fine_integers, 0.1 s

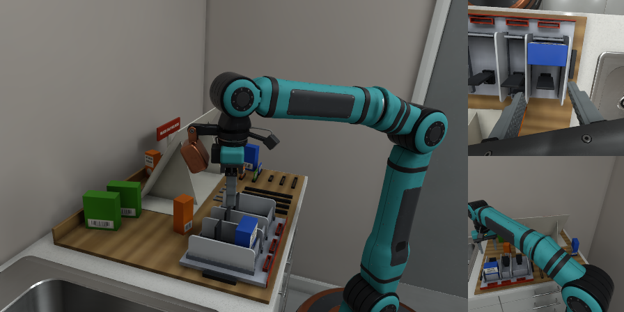R 552 209 197, -3 0 -100, 0 100 0, 58. Base. Camera 560 901 554, -1 -93 -36, -100 -1 6
55216,20866,19715,-6,-31076,19,5812,0,0,0

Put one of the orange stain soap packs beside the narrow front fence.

59252,18446,18233,5029,-30313,250,5481,10,12,3
